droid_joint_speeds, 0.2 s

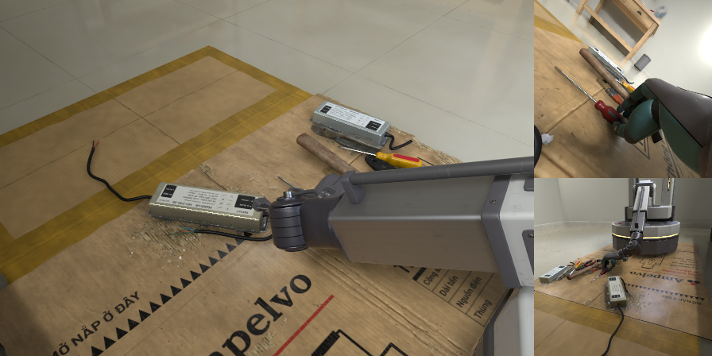R joints -11 58 165 -63 -77 119, 630 -72 34, 6 -40 -92, 14 -90 40, 17, tips 15 31 122, 21 64 123, 4 62 123, -13 58 120, -27 61 108. Torso joints 10. Camera 325 434 655, 51 -53 -68, -72 -69 0

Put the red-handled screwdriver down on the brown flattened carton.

[0.00, -0.01, 0.002, 0.00, 0.00, 0.01, 0.83, -0.002, -0.008, 0.000, 0.000, -0.016, -0.002, 0.000, 0.018, -0.003, 0.000, -0.019, -0.005, 0.000, -0.013, 0.000, 0.000]
